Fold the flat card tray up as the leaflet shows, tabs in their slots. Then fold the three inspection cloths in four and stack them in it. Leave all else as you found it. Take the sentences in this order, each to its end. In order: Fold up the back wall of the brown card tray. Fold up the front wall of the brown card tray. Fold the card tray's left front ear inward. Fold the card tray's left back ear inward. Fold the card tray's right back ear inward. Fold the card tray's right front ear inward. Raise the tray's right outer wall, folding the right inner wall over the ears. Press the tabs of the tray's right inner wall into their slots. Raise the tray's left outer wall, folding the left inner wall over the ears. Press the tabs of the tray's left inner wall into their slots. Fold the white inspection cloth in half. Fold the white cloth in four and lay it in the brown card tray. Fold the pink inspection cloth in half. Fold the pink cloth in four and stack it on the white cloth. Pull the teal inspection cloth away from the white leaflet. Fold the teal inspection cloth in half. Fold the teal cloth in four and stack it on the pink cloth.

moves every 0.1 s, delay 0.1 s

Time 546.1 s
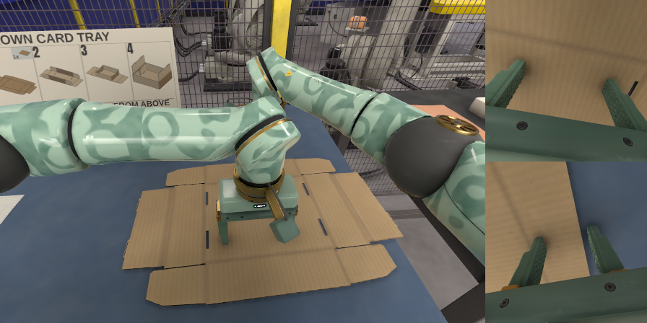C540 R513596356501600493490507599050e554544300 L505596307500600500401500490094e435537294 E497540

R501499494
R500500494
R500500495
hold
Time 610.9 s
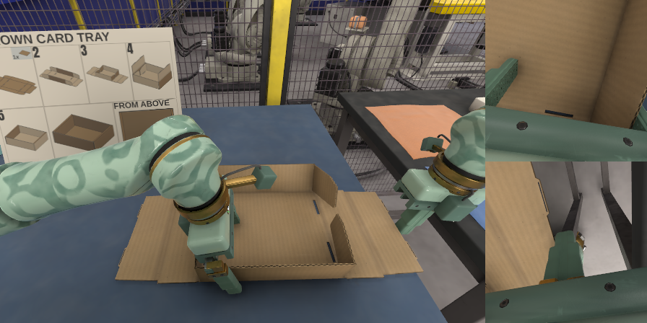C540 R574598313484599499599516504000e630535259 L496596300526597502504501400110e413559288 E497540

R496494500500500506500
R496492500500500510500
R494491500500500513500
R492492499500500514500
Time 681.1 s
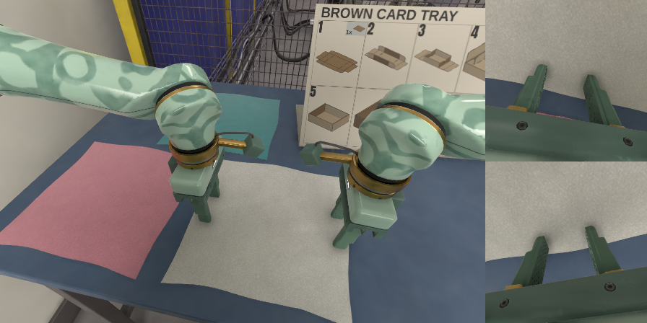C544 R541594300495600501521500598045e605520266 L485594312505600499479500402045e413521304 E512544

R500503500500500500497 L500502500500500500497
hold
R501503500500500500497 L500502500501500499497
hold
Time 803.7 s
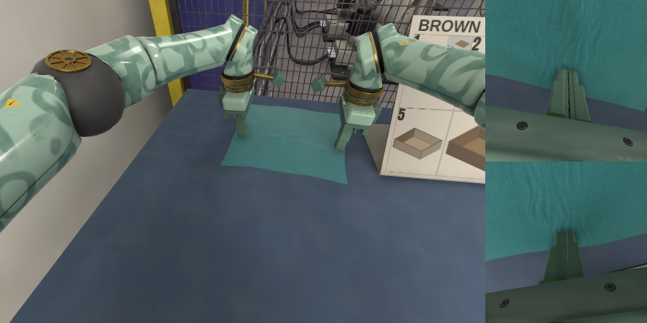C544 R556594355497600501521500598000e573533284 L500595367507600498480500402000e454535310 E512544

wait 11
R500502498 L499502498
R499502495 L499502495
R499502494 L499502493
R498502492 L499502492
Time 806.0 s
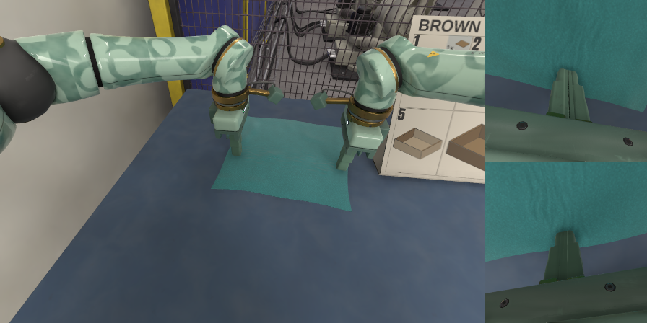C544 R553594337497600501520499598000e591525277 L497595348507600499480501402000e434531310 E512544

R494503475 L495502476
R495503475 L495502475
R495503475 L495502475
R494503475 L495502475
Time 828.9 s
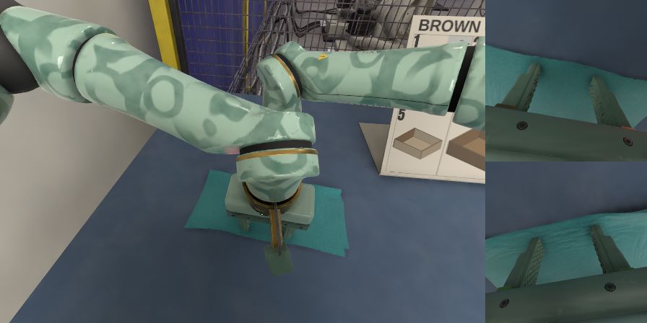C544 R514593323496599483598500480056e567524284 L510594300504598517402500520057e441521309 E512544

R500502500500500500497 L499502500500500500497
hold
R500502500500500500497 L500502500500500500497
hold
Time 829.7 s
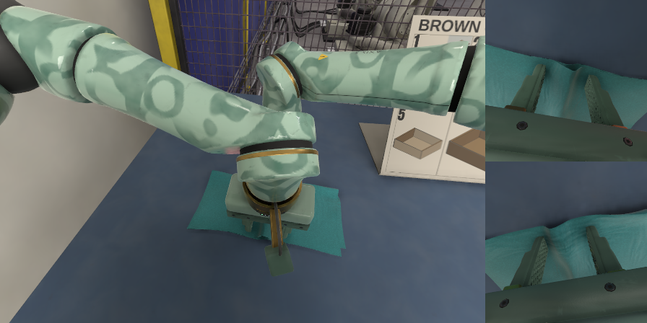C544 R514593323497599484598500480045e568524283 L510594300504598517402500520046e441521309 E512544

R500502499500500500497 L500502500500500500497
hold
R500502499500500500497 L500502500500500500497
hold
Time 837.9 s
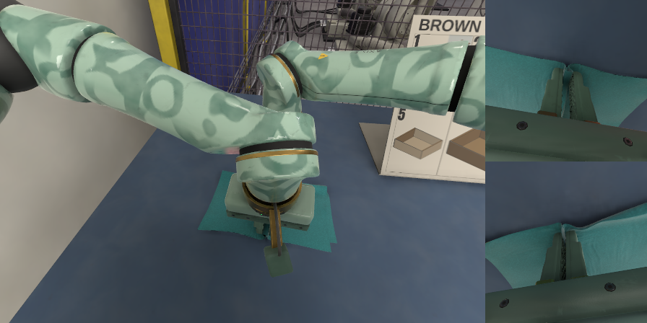C544 R514593323496599483598500480003e567524283 L510594300504598517402500520010e441520308 E512544

L503497499
L504499499
hold
hold
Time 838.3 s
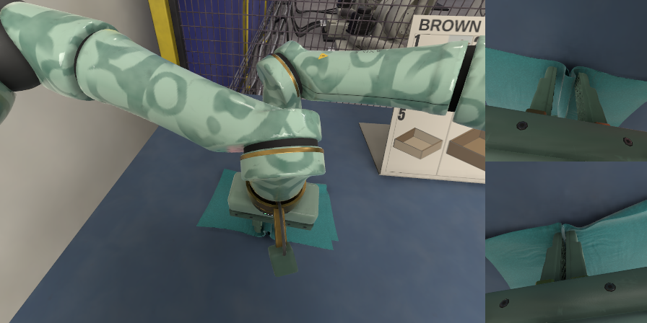C544 R514593323496599483598500480003e567524283 L511593300504598517402500520024e442520308 E512544

R500500499
hold
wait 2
L500501499
L500503499
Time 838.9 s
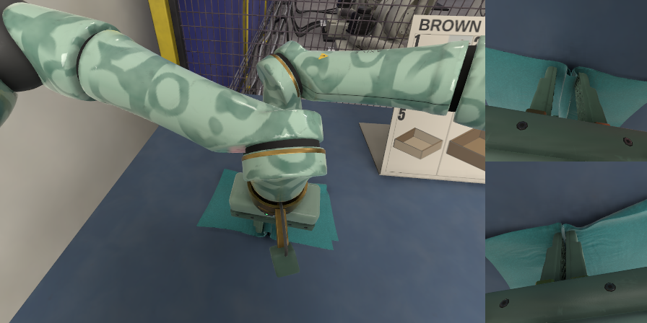C544 R514593322496599483598500480003e568524283 L511593300504598517402500520024e442520308 E512544

L500503500
L500502500
hold
hold
L500502499500500500497
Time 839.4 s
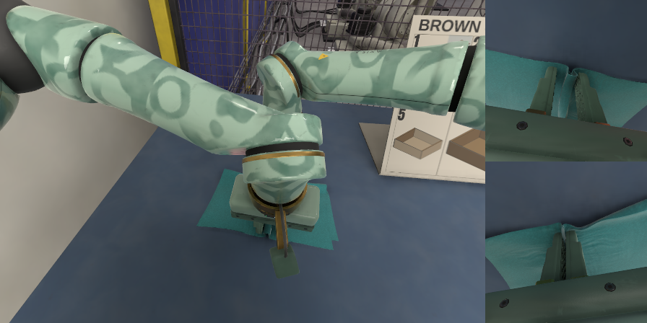C544 R514593323496599483598500480003e568524283 L511594300504598517402500520024e442521308 E512544

hold
L500502500500500500497
hold
L500502500499500500497
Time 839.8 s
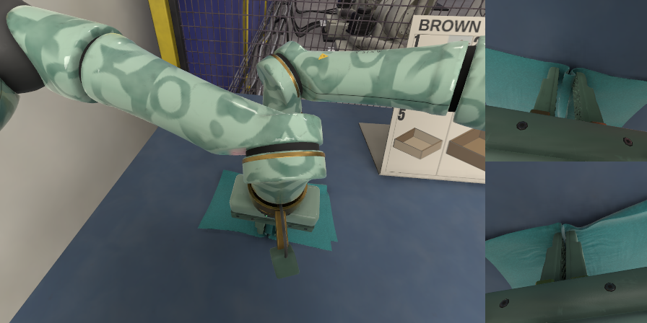C544 R514593323496599483598500480003e568524283 L511594300504598517402500520019e442521308 E512544

hold
L500502499500500500497
hold
L499502500500500500497
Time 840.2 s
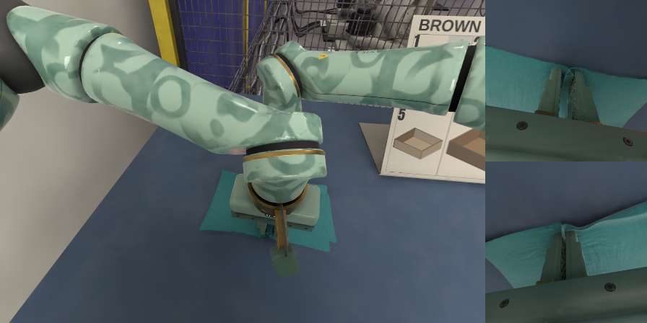C544 R514593322496599483598500480003e568524283 L511594300504598517402500520013e442521308 E512544

hold
L500502500500500500497
hold
L500502499500500500497
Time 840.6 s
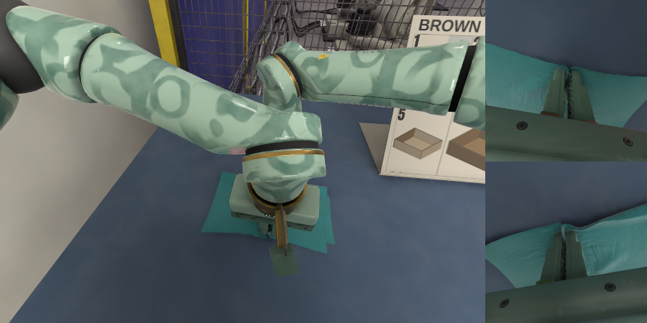C544 R514593323496599483598500480003e568524283 L511594300504598517402500520006e442521308 E512544

hold
hold
hold
hold
L499502500500500500507
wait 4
R500498500 L499499499500500501490
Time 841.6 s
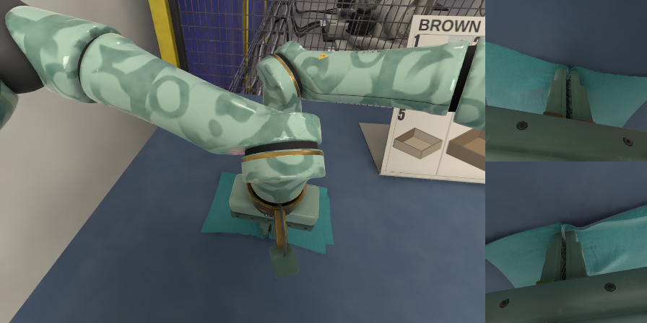C544 R514593323496599483598500480003e568524283 L511594300504598517402500520003e442521308 E512544

R500494500 L499496499
R500490499 L498491500500500500500
R500487499 L498487500
R499485499 L498486499
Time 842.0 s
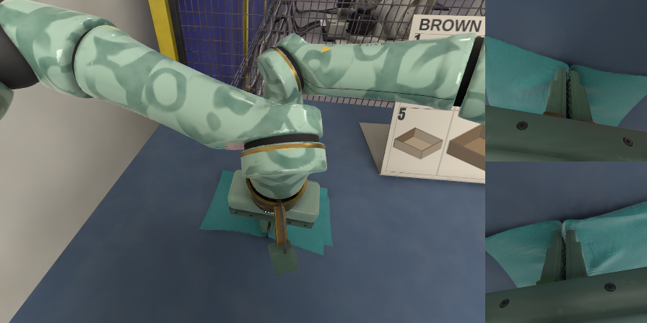C544 R514590322496599483598500480003e568523283 L511591300504598517402500520003e441519308 E512544

R500484499 L499486499
R500484499 L499485498
R499485498 L499485498
R499485498 L499486498
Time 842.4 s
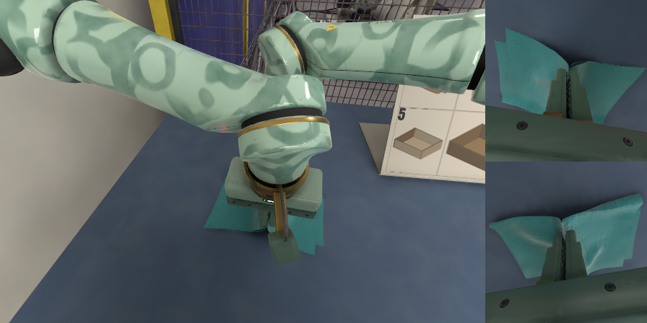C544 R514584322496599483598500480003e568519282 L510585300504598517402500520003e440516307 E512544

R500485499 L499487498
R500491499 L499491499
R500497499
hold
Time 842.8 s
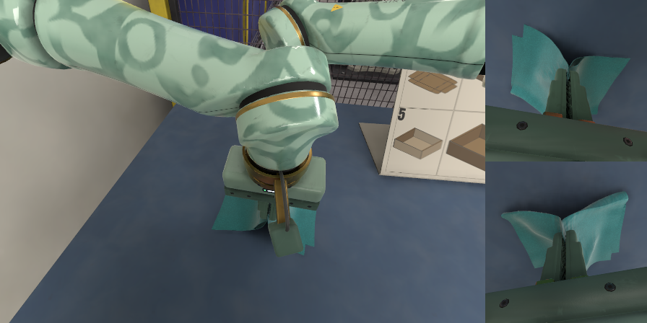C544 R514579322496599483598500480003e567516281 L510581299503598517402500521003e439513306 E512544

hold
R500490499 L500490499
R500480499 L500480499
R500476499 L499476498
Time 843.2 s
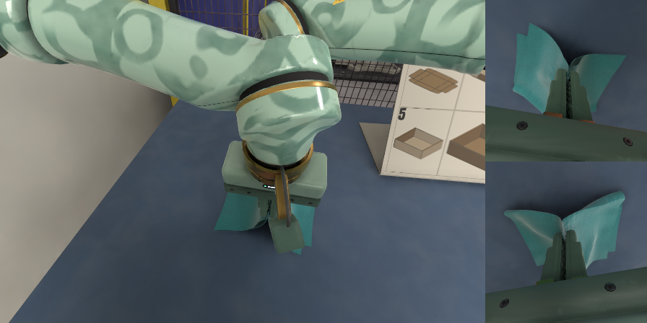C544 R514576322496599483598500480003e567515281 L510578299503598517402500521003e439512305 E512544

R500477499 L499477499
R499477499 L500478500
R499476499 L499477499
R496476499 L496476499
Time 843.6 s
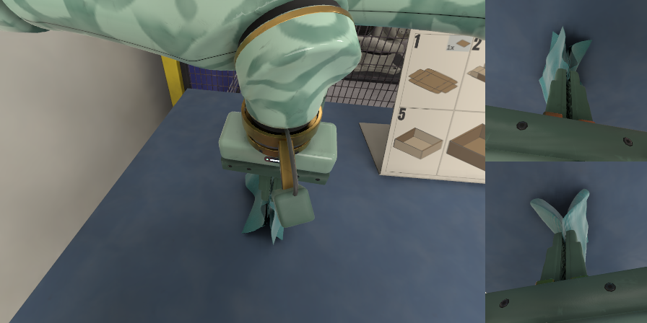C544 R514566321496599483598500480003e566510279 L509568299503598517402500521003e437506303 E512544

R493475499 L494475499
R492476500 L492475499
R493476500 L492476500
R493475499 L492476500
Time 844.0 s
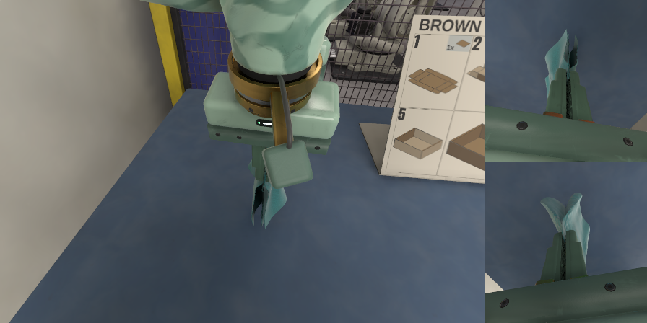C544 R511555322496598483598500480003e562505277 L507557299504598517402500521003e434501300 E512544

R492475499 L492475499
R492475499 L492475499500499500500
R493477499 L493477499
R496485500 L496486499
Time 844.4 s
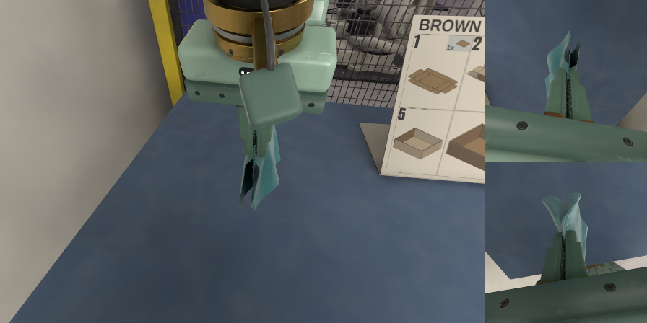C544 R508545321496598483598500480003e555501275 L503546299504598517402500520003e430495296 E512544

hold
R500500500 L500500500
hold
hold
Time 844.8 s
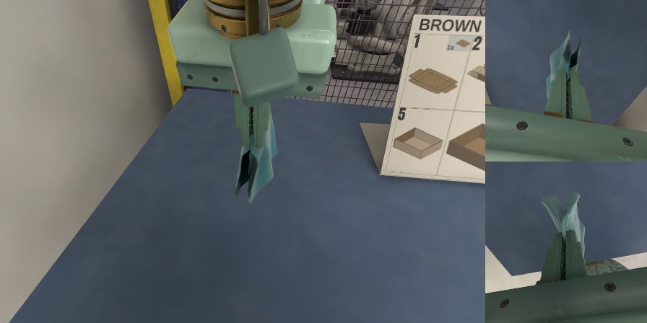C544 R507542321496598483598500480003e552500274 L503544299503598517402500520003e429494295 E512544

hold
hold
hold
hold
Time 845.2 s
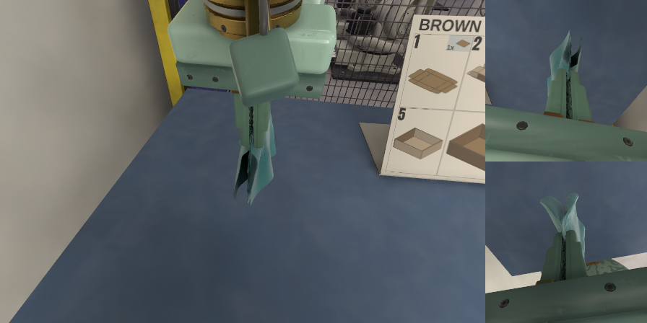C544 R507542322496598483598500480003e552500274 L503544299503598517402500520003e429494295 E512544

hold
B500498500
B500494500
B499488500
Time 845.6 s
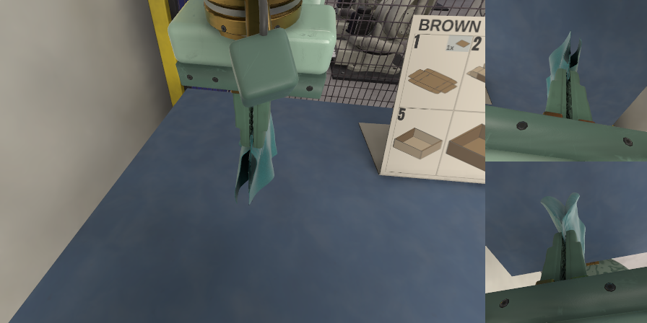C544 R507542321496598483598500480003e552500274 L503544299504598517402500520003e429494295 E512544

B498481500
B498475500
B498470500
B498465500
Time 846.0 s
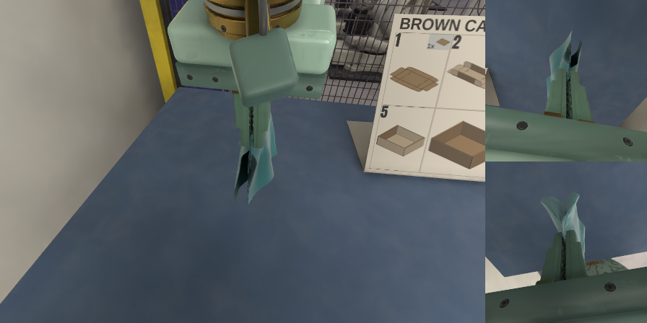C544 R507542322496598483598500480003e551500275 L503544299504598517402500520003e427494295 E512544

B497459500
B497455500
B497450500
B496446500
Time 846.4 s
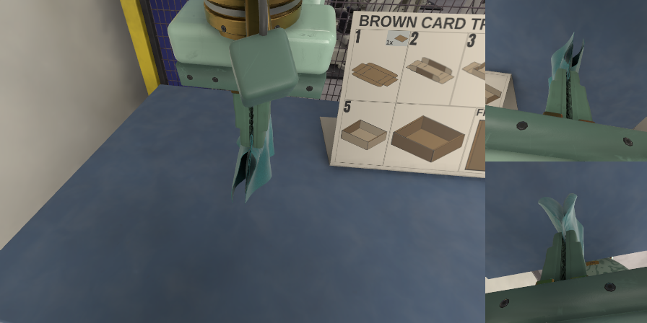C544 R507542322496598483598500480003e550500275 L503544299503598517402500520003e426494296 E512544

B496443500
B496439499
B496436500
B495434500
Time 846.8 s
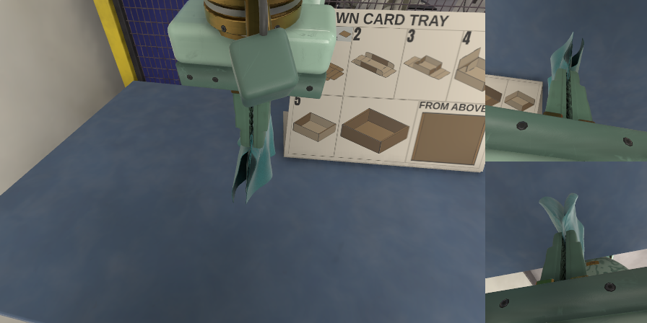C544 R507542322496598483598500480003e549500275 L503544299504598517402500520003e426494296 E512544

B495432500
B495431500
B495430500
B495429499
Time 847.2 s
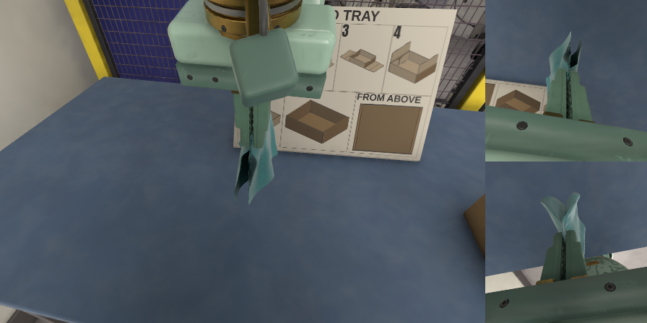C544 R507542322496598483598500480003e548500275 L503544299503598517402500520003e425494296 E512544

B495429499
B496430500
B496431500
B495433500
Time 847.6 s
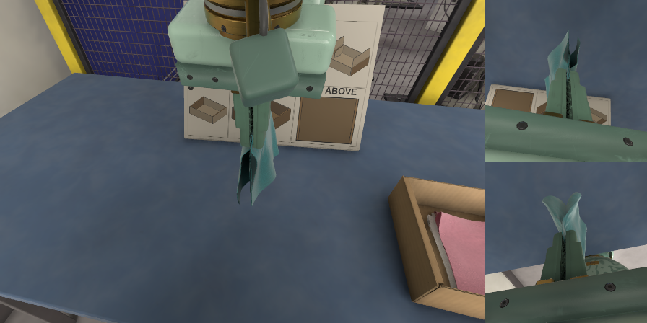C544 R507542322496598483598500480003e548500275 L503544299503598517402500520003e425494296 E512544

B495435500
L499499499 B496437500
B496440500
B496444500
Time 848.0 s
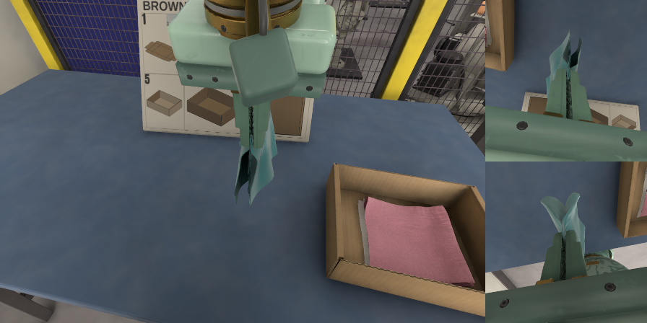C544 R507542322496598483598500480003e549500275 L502544299503598517402500520003e426494296 E512544

B496448500
B497452500
B497456499
B497461499
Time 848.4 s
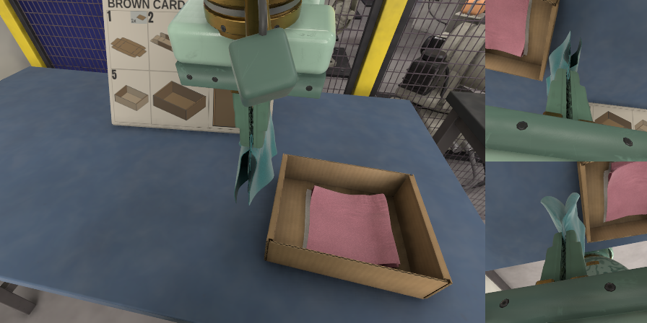C544 R507542322496598483598500480003e550500275 L502544299503598517402500520003e426494295 E512544

B498466500
B498472500
B498478500
B499484500
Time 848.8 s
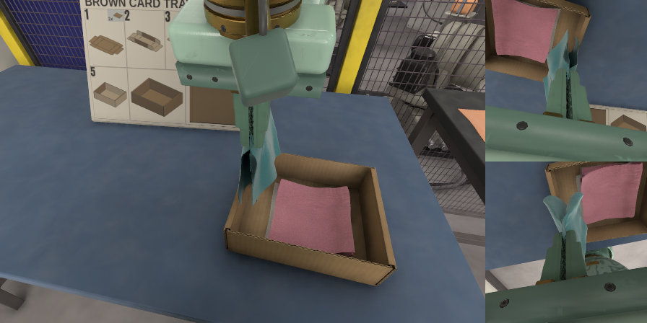C544 R507542322496598483598501480003e551500274 L502544299503598517402500520003e428494295 E512544

B500489500
hold
hold
hold
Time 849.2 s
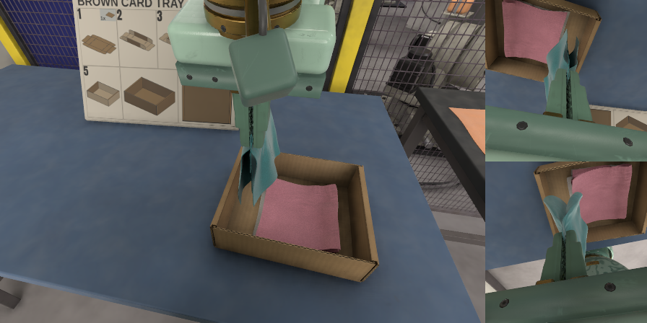C544 R507542322496598483598501480003e552500274 L502544299503598517402500520003e429494295 E512544

hold
hold
hold
hold
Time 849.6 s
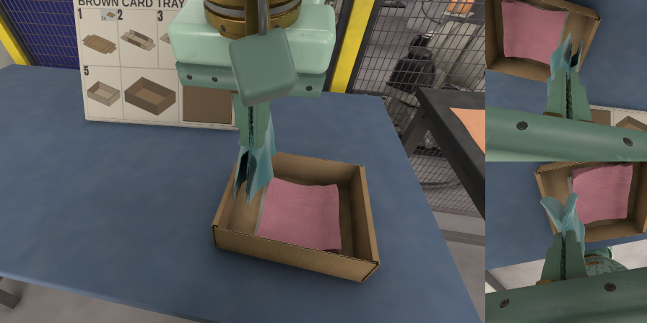C544 R507542322496598483598500480003e552500274 L502544299503598517402500520003e429494295 E512544

hold
hold
hold
hold
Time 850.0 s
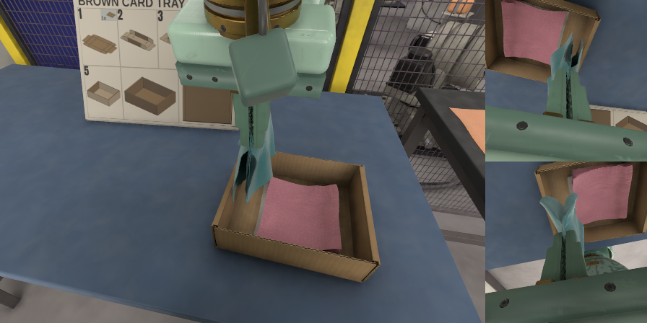C544 R507542322496598483598500480003e552500274 L502544299503598517402500520003e429494295 E512544

hold
hold
hold
hold
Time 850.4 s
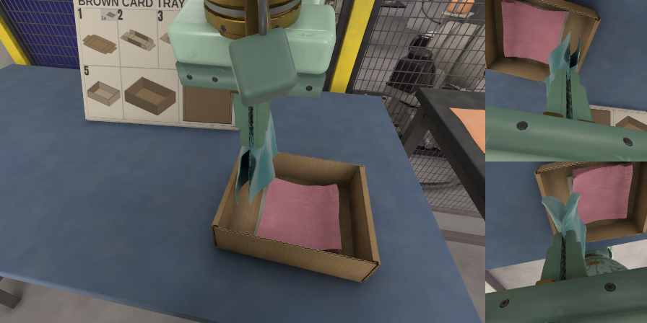C544 R507542322496598483598500480003e552500274 L502544299503598517402500520003e429494295 E512544

hold
hold
hold
hold
